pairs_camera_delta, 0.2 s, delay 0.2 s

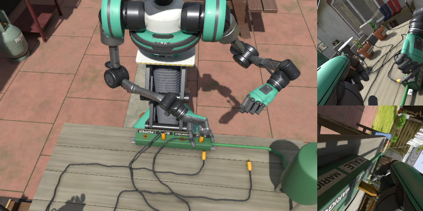R 184 150 1115, 26 94 -22, 94 -19 29, 50, tips 15 2 125, 15 92 126, 6 42 71, -10 40 65, -21 39 59. L 339 28 1041, -29 77 56, 76 -17 63, 18, tips 17 -24 106, 17 -70 108, 6 -43 74, -10 -40 66, -21 -39 60. Base. Camera 1035, -4 -63 -78

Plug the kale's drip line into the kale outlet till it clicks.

R: position x=+2 y=+1 z=+1 rotation rx=+0.2 ry=-0.2 rz=+0.1 grip=+4 thumb thumb_x=+1 thumb_y=-3 thumb_z=+0 index index_x=+0 index_y=+1 index_z=+0 middle middle_x=+0 middle_y=+3 middle_z=+8 ring ring_x=+0 ring_y=+0 ring_z=+1 little little_x=+0 little_y=+0 little_z=+0 | L: position x=+2 y=+1 z=+0 rotation rx=+0.0 ry=-0.1 rz=+0.0 grip=+1 thumb thumb_x=+0 thumb_y=+0 thumb_z=+0 index index_x=+0 index_y=+0 index_z=+0 middle middle_x=+0 middle_y=-1 middle_z=-1 ring ring_x=+0 ring_y=-1 ring_z=+0 little little_x=+0 little_y=+0 little_z=-1
